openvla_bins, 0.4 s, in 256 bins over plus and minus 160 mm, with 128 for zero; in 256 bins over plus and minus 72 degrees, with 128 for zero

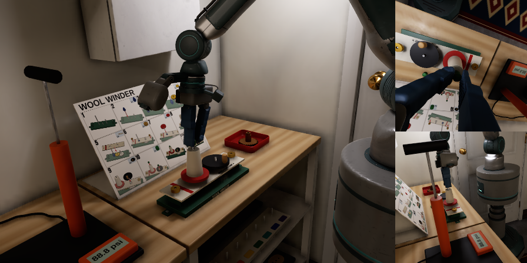R -19 26 878, -4 96 28, -66 18 -73, 16. Base. Camera 517, -6 -93 -37

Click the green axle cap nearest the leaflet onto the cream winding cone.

128 131 129 128 128 128 21 128 128 128
